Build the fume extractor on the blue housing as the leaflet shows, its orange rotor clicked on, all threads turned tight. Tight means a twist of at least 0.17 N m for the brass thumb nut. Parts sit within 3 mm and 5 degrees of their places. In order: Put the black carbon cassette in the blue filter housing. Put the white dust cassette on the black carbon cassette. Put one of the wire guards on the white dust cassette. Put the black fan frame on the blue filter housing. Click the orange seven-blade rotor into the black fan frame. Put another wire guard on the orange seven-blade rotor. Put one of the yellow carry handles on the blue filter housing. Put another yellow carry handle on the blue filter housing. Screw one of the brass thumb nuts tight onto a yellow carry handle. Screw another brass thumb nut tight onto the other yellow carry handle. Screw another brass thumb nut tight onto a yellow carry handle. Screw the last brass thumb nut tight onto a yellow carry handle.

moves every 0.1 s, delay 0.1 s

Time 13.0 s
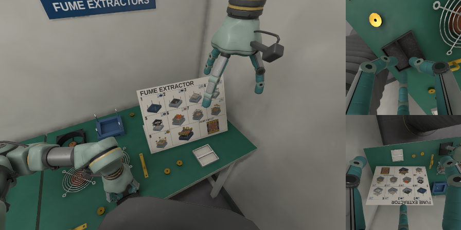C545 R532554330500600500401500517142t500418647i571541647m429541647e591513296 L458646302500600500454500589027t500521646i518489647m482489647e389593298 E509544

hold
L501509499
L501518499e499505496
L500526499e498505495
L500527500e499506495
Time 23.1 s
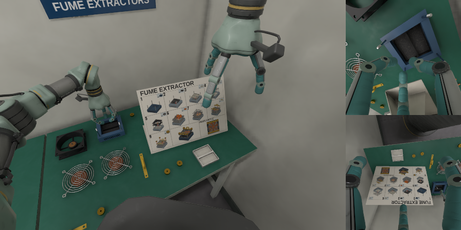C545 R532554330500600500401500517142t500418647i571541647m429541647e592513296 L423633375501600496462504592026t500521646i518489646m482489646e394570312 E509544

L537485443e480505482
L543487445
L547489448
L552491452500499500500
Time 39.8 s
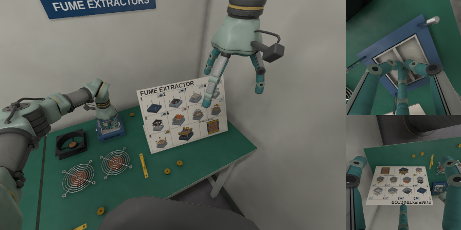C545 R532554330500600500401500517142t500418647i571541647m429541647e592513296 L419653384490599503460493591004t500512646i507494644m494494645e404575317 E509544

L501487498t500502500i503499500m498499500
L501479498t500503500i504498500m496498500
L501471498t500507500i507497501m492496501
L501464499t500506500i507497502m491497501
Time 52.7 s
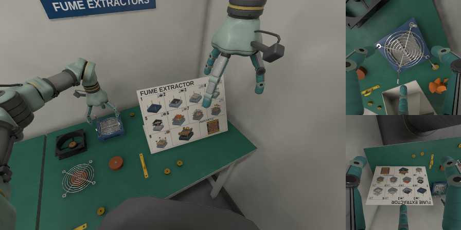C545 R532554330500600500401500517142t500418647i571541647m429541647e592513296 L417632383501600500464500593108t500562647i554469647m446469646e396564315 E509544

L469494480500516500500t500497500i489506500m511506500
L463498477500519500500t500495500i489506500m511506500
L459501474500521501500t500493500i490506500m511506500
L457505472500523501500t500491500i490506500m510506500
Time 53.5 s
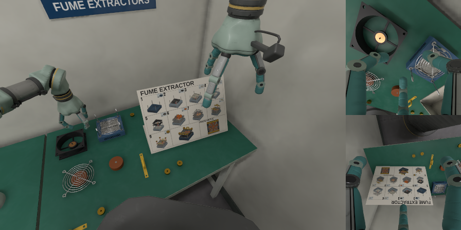C545 R532554330500600500401500517142t500418647i571541647m429541647e592513296 L391634369500600500510500600062t500546647i531482647m470483647e378562299 E509544

L467520478500518500500t500488500i496502500m503502500
L474521483500514500500t500498500m502501500
L482521487500510500500t500498499i493503499m506503499
L490518492t500496500i499500500m501500500
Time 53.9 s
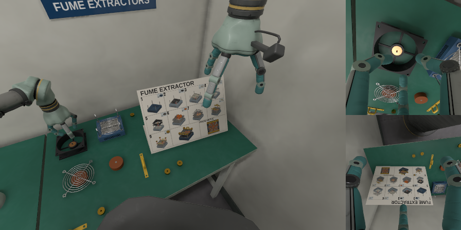C545 R532554330500600500401500517142t500418647i571541647m429541647e592513296 L381640363501600500528500596049t500535647i527485647m473485647e375564294 E509544

L495514495t500495499i498502499m503502499
L498508497501501501500t500495499i498502499m503502499
Lt500499500i501500500m499500500
Lt500498500i497501500m503501500
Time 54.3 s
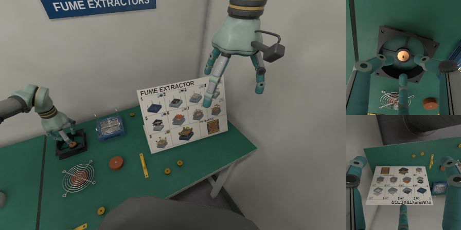C545 R533554330500600500401500517142t500418647i571541647m429541647e592513296 L378646361500600500533500594041t500531646i523487646m477487646e375566293 E509544

L501498499500500500500t500499501i503498501m497498501
hold
hold
hold
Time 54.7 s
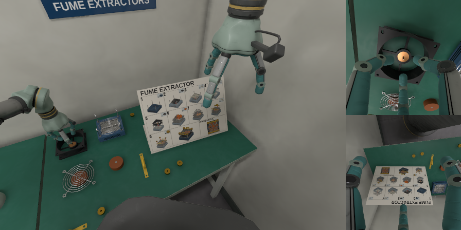C545 R532554330500600500401500517142t500418647i571541647m429541647e592513296 L378647361500600500533500594044t500530647i526485646m474485646e375566293 E509544

L502508498
L502518498
L503526498
L503526499
L502522499
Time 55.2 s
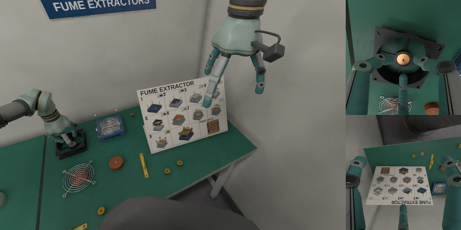C545 R532554330500600500401500517142t500418647i571541647m429541647e592513296 L379653361500600500533500594044t500530647i526485647m474485646e376570294 E509544

L501515499
L501508499
hold
hold
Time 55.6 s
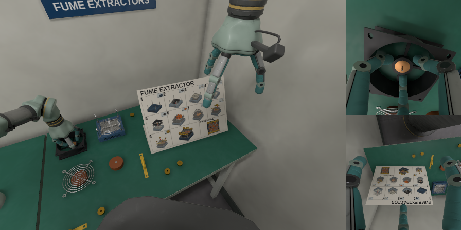C545 R532554330500600500401500517142t500418647i571541647m429541647e592513296 L379658361500600500533500594044t500530647i526485647m474485646e378572295 E509544

hold
hold
Lt500496500i497502500m503502500
L501501498t500495500i496502500m504503500
Lt500495500
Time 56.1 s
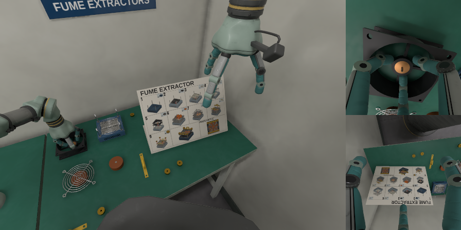C545 R532554330500600500401500517142t500418647i571541647m429541647e592513296 L379659361500600500533500594041t500527647i525486647m475486647e378572295 E509544

Lt500495500i500499500m499500500
Lt500497499i496502499m504502499
Lt500493497i490505496m509505496
Lt500490496i485509494m515509494
Lt500490496i485509494
L500496499
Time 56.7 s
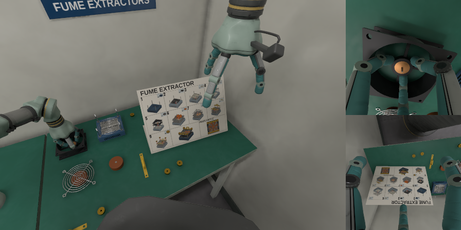C545 R532554330500600500401500517142t500418647i571541647m429541647e592513296 L379659361500600500533500594037t500524646i524486646m476487646e378572295 E509544

L500491499
L500483499i486507495
L501473499
L503464499
L505456500
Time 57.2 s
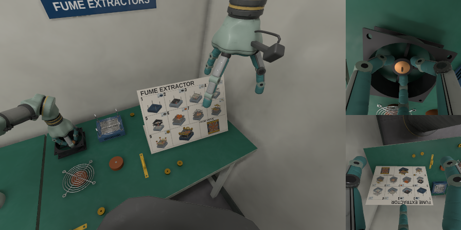C545 R533554330500600500401500517142t500418647i571541647m429541647e593513296 L379654361500600500533500594037t500524646i524486646m476487646e376569293 E509544

L511451505
L520450511
L532454518500501500500
L542459524i486507494m515507494
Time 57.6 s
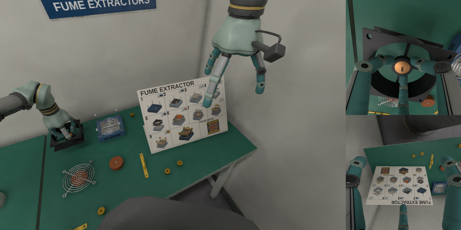C545 R533554330500600500401500517142t500418647i571541647m429541647e592513296 L383639363500600500533500594037t500524646i524486646m476487646e376563295 E509544

L550468529500502500500
L554477531500502500500
L556487532500502500500
L556494532500502500500
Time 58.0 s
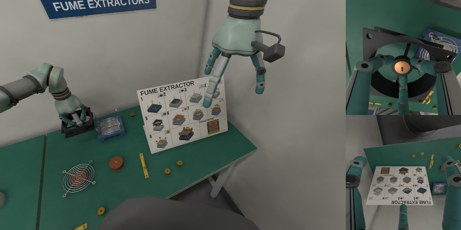C545 R533554330500600500401500517142t500418647i571541647m429541647e592513296 L399630373500600500535500594037t500524646i524486646m476487646e385560306 E509544

L551500529
L544505525500501500500
L531508517
L520509510
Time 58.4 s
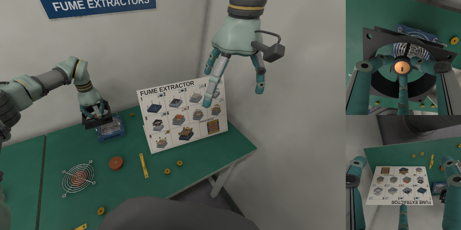C545 R532554330500600500401500517142t500418647i571541647m429541647e592513296 L415631383500600500537500593037t500524646i524486646m476487646e398562316 E509544

L510505504
hold
hold
hold
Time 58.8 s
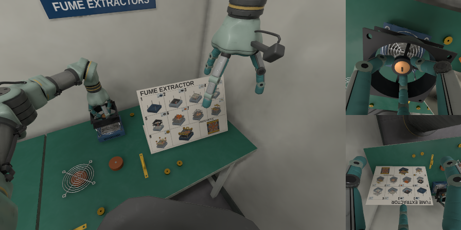C545 R532554330500600500401500517142t500418647i571541647m429541647e592513296 L419633386500600500537500593037t500524646i524486646m476487646e401563317 E509544

hold
L502498498500501501500
L502499498500501502500
L502500498i485507494m515506494
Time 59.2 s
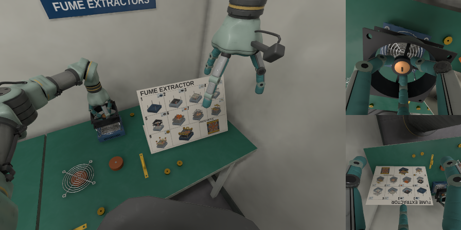C545 R532554330500600500401500517142t500418647i571541647m429541647e592513296 L419634386500600500537500593037t500524646i524486646m476487646e401563318 E509544

L501501498
L501502498
L501503498
L501505498
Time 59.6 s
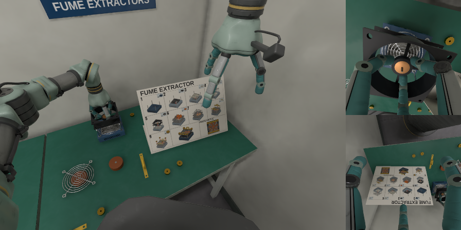C545 R532554330500600500401500517142t500418647i571541647m429541647e592513296 L419635386499600500537501593037t500524646i524486646m476486646e401564318 E509544

L501508498
L501510498
L501511498
L501511498
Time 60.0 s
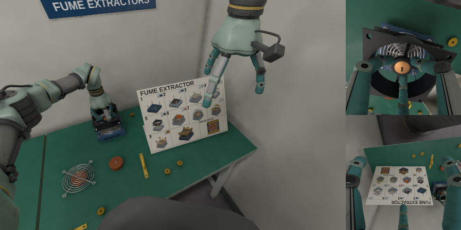C545 R532554330500600500401500517142t500418647i571541647m429541647e592513296 L419639386499600500537501593037t500524646i524486646m476486646e402566318 E509544

L501510497
L501508498
L501506498
L501505498
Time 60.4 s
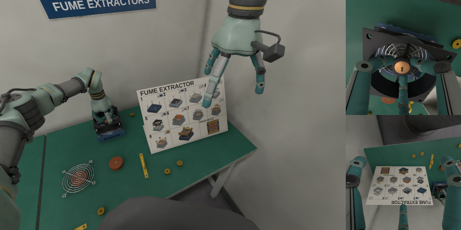C545 R532554330500600500401500517142t500418647i571541647m429541647e592513296 L419643385499600500537501593037t500524646i524486646m476486646e403568318 E509544

L501505498
L501506498
L501507498
L501507498
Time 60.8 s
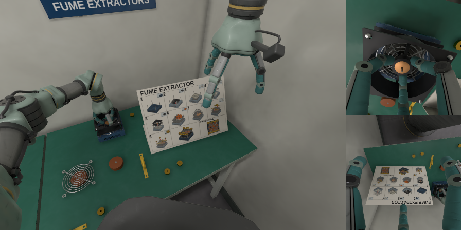C545 R532554330500600500401500517142t500418647i571541647m429541647e592513296 L419647385499600500537501593037t500524646i524486646m476486646e404571318 E509544

L501506498
hold
hold
hold
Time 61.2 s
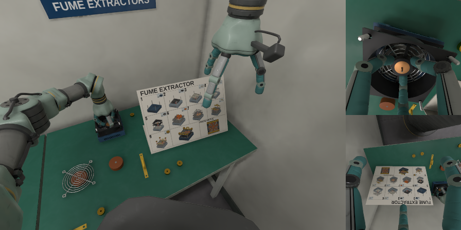C545 R532554330500600500401500517142t500418647i571541647m429541647e592513296 L419649385499600500537501593037t500524646i524486646m476486646e404572318 E509544

L502497496t500488495i481508492m518508492
L503497494t500480490i471514484m528514485
L504497491t500476487i467517479m533516480
L505497487i466517479
L507497482500501500500t500475487
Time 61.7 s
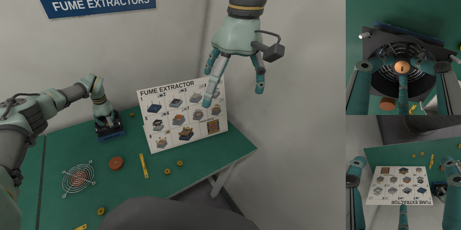C545 R532554330500600500401500517142t500418647i571541647m429541647e592513295 L419649384498600500537500593035t500524646i525488646m478488646e403571317 E509544

L510497477i465515479m530514482
L511497472
L512497469
L513498466
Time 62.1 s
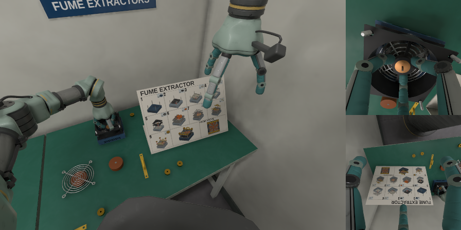C545 R532554329500600500401500516142t500418647i571541647m429541647e592512295 L422649378499600501538500592035t500524646i525488646m479488646e397571313 E509544

L513498465
L513498465
L512498468
L511498471
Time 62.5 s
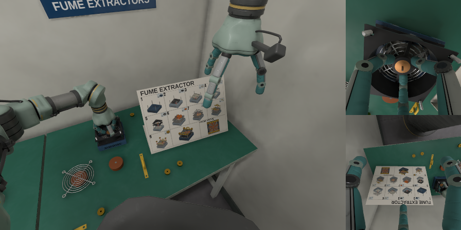C545 R532554329500600500401500517142t500418647i571541647m429541647e592513295 L425649369499600501538500592035t500524646i525488646m479488646e391571308 E509544

L510498475
L508498479
L507499483
Lt500474486i464513479
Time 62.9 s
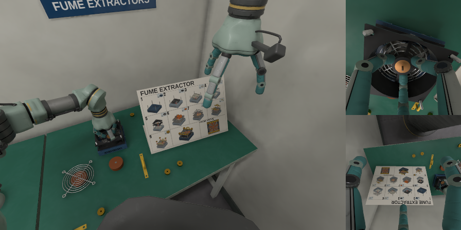C545 R533554329500600500401500517142t500418647i571541647m429541647e592513295 L427648364499600501538499592035t500525646i525489646m479488646e389571306 E509544

hold
hold
L503498492
hold
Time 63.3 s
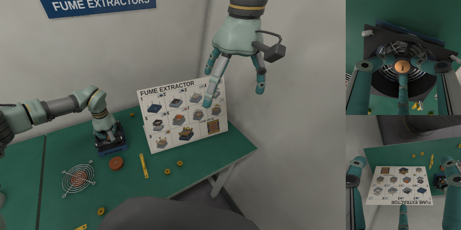C545 R532554329500600500401500517142t500418647i571541647m429541647e592513295 L427649363499600501538500592035t500524646i525488646m479488646e388571306 E509544

hold
hold
hold
hold
